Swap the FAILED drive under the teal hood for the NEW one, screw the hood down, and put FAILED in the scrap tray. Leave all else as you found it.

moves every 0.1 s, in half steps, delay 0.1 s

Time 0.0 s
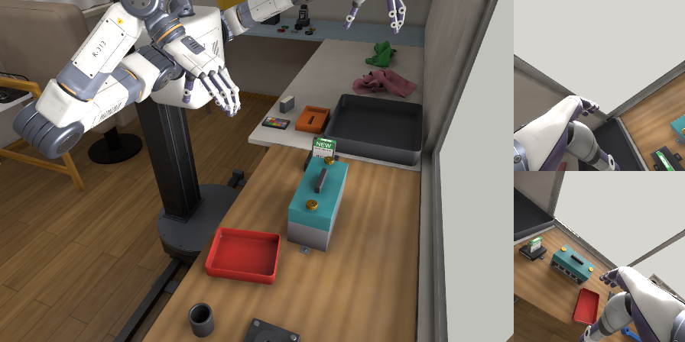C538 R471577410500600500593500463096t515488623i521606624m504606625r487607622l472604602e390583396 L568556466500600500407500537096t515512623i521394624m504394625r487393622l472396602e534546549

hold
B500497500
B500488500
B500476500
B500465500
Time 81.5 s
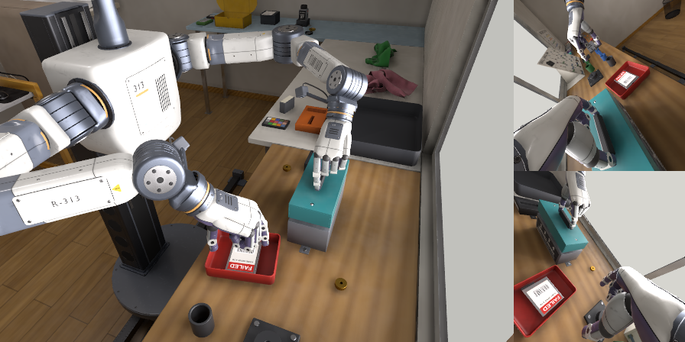C538 R487619350500600500599500510054t515499625i515594626m506544574r490540566l479539559e384571320 L535628408500600500538500593052t515500625i515411626m506455562r490457556l478458551e520578506

L500514500
L500510500
hold
hold
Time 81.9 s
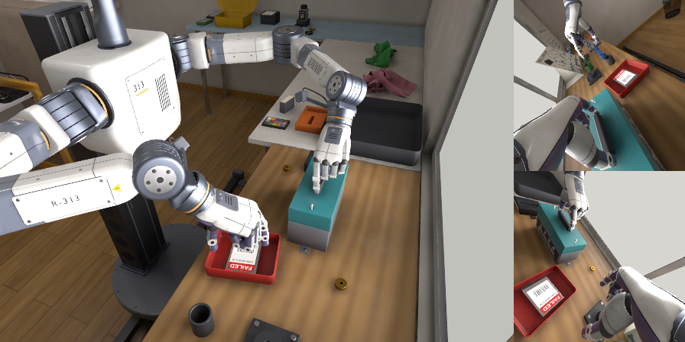C538 R487619350500600500599500510054t515499625i515594626m506544574r490540566l479539559e384571320 L535630408500600500538500593052t515500625i515410626m506455562r490457556l478458551e520578506

L500504500t500483501i501517500
R504502499 L500502500t500494500i500506500
R521508501 L498490501t500501500i500499500
R544514505 L498472504500498500500t500503500i500497500
R565518506 L492450529500488500500t500505500i500495500
R577522509 L482444559500476500500t500509499i500488499m500501505r500502504l501502503
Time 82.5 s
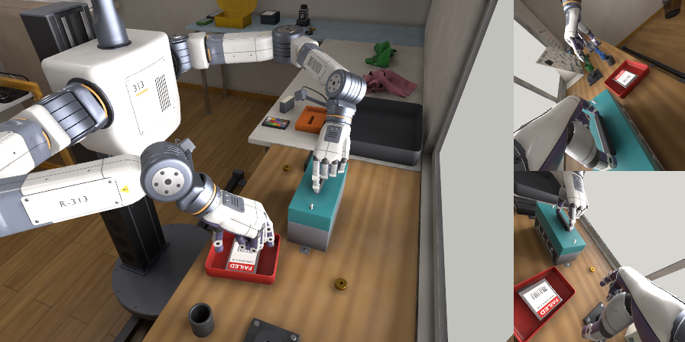C538 R492620350500600500599500510054t515499625i515594626m506544574r490540566l479539559e392569320 L534626408500600500537500593056t515503625i515407625m506455562r490457556l478458551e520576508

R584524512 L473462591500464500500t500505499i500491499m500501506r500501503l500501503e484454615
R587526512 L468484610500458500500t500502500m500499507r500502507l500502505
R587526509 L464498618501456502500m500500506l500501503
R586526508e589492521 L463500616501454502500m500500505r500500504
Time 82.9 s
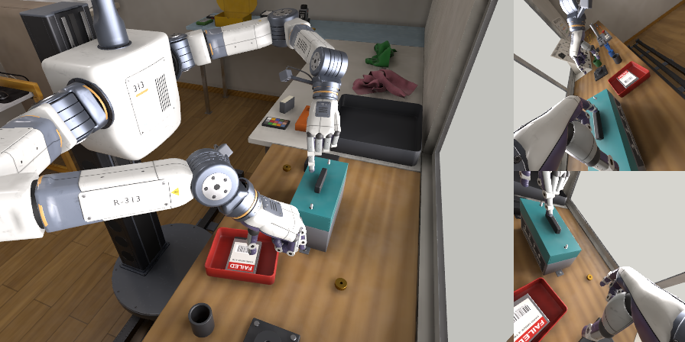C538 R509625352500600500599500510054t515499625i515594626m506544574r490540566l479539559e410567322 L529620426501600500513500599068t515509624i515398625m506456570r490460562l478460556e515569533

R586526508 L461502615500454500500m500501503r500500502l501500502
R586528510 L461510615500452500500m500500502r500500502
R583532510 L467534608501446502500
R580538510 L472560592501442502500l500500502
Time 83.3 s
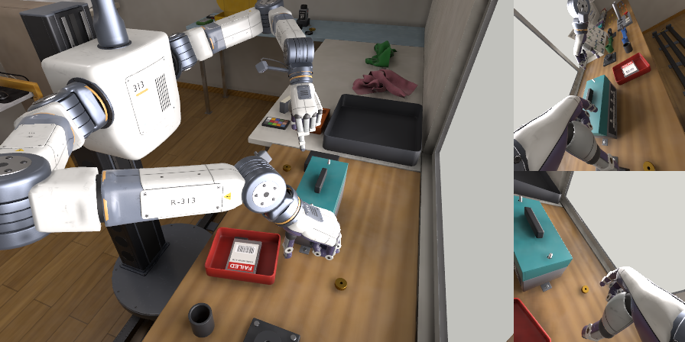C538 R526631354500600500599500510054t515499625i515594626m506544574r490540566l479539559e426568327 L522621449501600500480500598067t515509624i515398625m506456574r490460565l479461558e503568557

R569552505 L482588562501442502500
R556564505e559528528 L488606534501446502500
R534566502 L496600511500456500500e512534493
R517558500 L498582501499468498500e518526481
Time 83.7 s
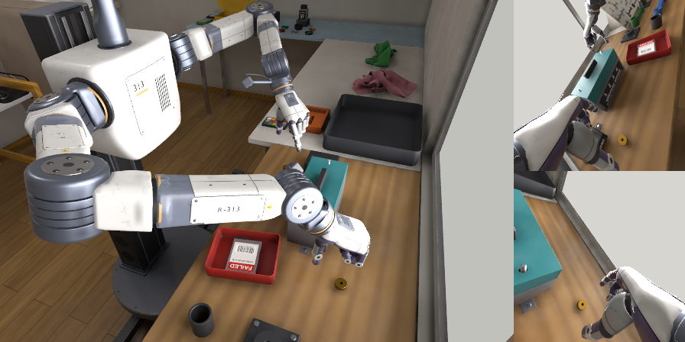C538 R539643355500600500599500510054t515499625i515594626m506544574r490540566l479539559e438573332 L518641461500600500443500582067t515509624i515398625m506456574r490460566l478461560e500576562

R504536499 L499548498499480498500e514518485
L500520500500492500500
hold
hold
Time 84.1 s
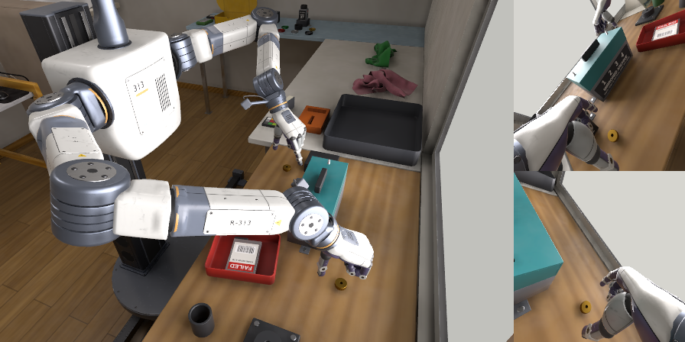C538 R540648355500600500599500510054t515499625i515594626m506544574r490540566l479539559e439575333 L518648461500600500436500577067t515509624i515398625m506456574r490460566l478461560e502578560

hold
Li501500500
Lt500501500i503499500m499499511
Lt500502499i505498500m498487534
Lt501503499i507497500m499456547
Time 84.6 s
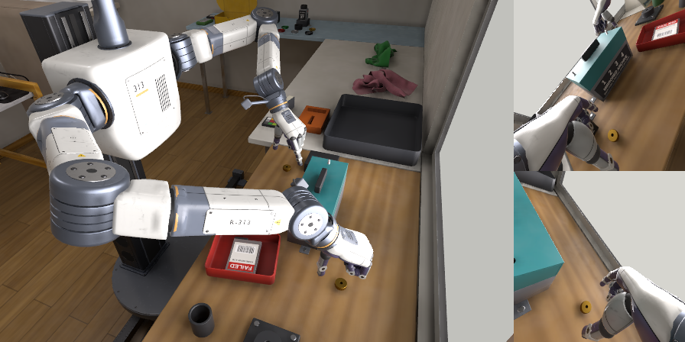C538 R540647355500600500599500510054t515499625i515594626m506544574r490540566l479539559e439575333 L518647461500600500436500577070t514510624i518396625m505455591r490460566l478461560e502578560

Lm501443535
Lt500501500i503499500m502460514
Lm502477501
hold
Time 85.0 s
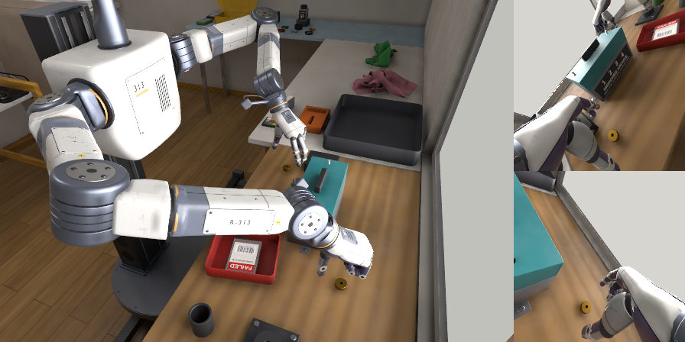C538 R540647355500600500599500510054t515499625i515594626m506544574r490540566l479539559e439575333 L518647461500600500436500577096t515512623i523394624m506399626r490460566l478461560e502578560

hold
Ri501501500m500500501
Rt500497500i503504500m499501512
Rt500493500i505508500m499513534
Rt500491499i507510499m499544546
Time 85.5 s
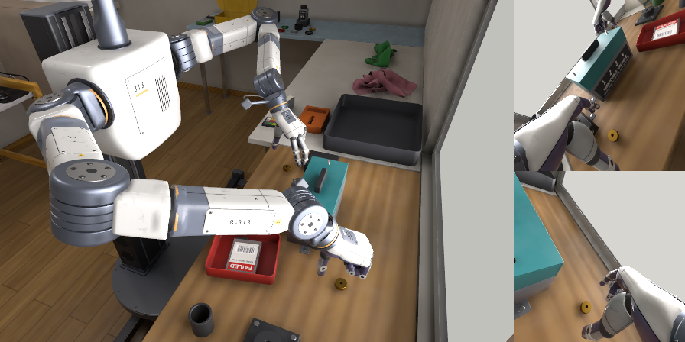C538 R540647355500600500599500510061t515496625i518599626m505545591r490540566l479539559e439575333 L518647461500600500436500577096t515512623i523394624m507394625r490460566l478461560e502578560

Rt500492499i506507499m501557535
Rm501540514
Rm501523501
hold
